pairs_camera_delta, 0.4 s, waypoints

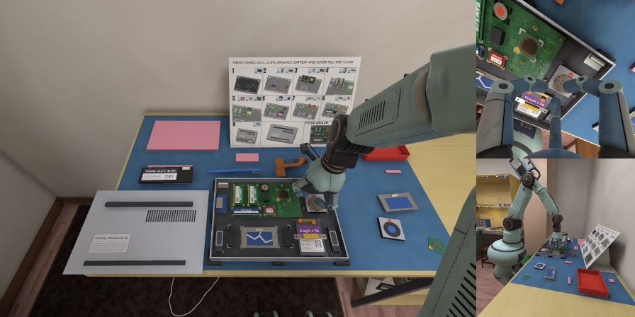R 210 107 661, -7 62 78, 100 5 5, 26, tips 0 -21 133, 19 11 132, -18 10 132. Base. Head 0 52. Camera 648, 0 -62 -79

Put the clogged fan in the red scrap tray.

position x=+0 y=+0 z=+0 rotation rx=-0.1 ry=-0.1 rz=-0.1 grip=+61 thumb thumb_x=+0 thumb_y=-37 thumb_z=+16 index index_x=+33 index_y=+18 index_z=+17 middle middle_x=-33 middle_y=+19 middle_z=+17 | base forward=+0 left=+0 turn_left=+0.0 | head pan=-0.3 tilt=+0.0
